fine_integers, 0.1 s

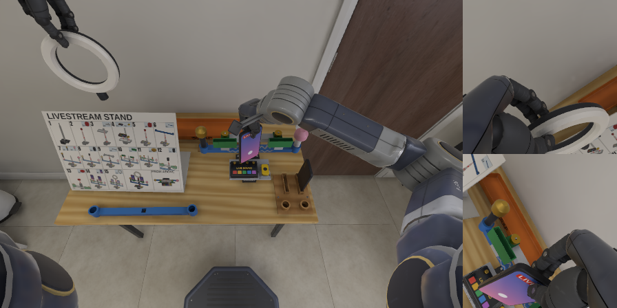R 502 -56 345, 6 -9 -99, 88 47 1, 3, tips 15 36 124, 24 53 126, 7 54 125, -10 42 56, -22 42 51. L 577 363 578, 0 0 -100, -100 -1 0, 16, tips 16 -30 125, 24 -61 126, 5 -61 125, -10 -43 56, -22 -42 51. Base. Head 0 55. Camera 107 1 804, 57 0 -82, 0 -100 0
50238,-5604,34476,15630,26154,-659,275,1480,3587,12371,2403,5322,12588,652,5401,12451,-973,4224,5612,-2202,4184,5081,57711,36317,57792,-22306,22117,5,1614,1589,-3017,12453,2402,-6115,12592,534,-6147,12485,-990,-4328,5562,-2189,-4223,5097,0,0,0,-13,9632

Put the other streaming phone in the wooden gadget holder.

49846,-7995,32813,13599,27263,-503,0,2404,8544,8926,1575,2469,10970,442,3025,10804,-981,4240,5600,-2156,4145,5110,57682,36304,57818,-22297,22103,24,122,2055,-5819,11352,2108,-4365,11904,499,-5060,11991,-1005,-4271,5583,-2139,-4174,5127,4,5,-1,-13,9630
